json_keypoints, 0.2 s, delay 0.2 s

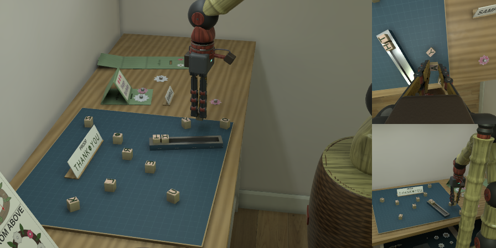R 528 -122 72, 1 0 -100, -13 -99 0, 23. Base. Camera 331 1352 811, 14 -87 -47, -99 -16 1
{"arm": {"points": [527.5, -121.8, 192.3, 531.0, -100.7, 72.3, 525.6, -143.5, 72.4]}, "base": [0.0, 0.0, 0.000]}

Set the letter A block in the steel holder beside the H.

{"arm": {"points": [566.9, -37.3, 206.5, 565.4, -18.0, 86.5, 570.7, -56.2, 86.5]}}
